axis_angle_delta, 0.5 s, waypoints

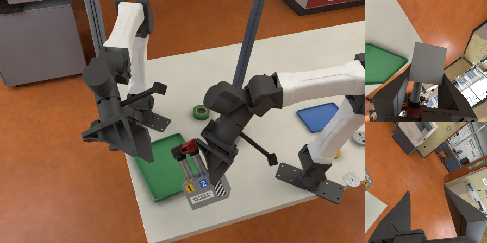R 410 -57 326, 66 68 -33, 54 -11 84, 75. L 291 74 175, 59 -28 -75, 80 15 58, 60. Camera 765 219 895, -61 -31 -73, -46 89 1

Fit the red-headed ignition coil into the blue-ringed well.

right position: 0.1 -4.3 0.9; rotation: -0.33 0.29 -0.90 10.3
left position: -2.1 -4.5 -1.8; rotation: -0.40 0.71 -0.58 17.6; gripper: 5.0
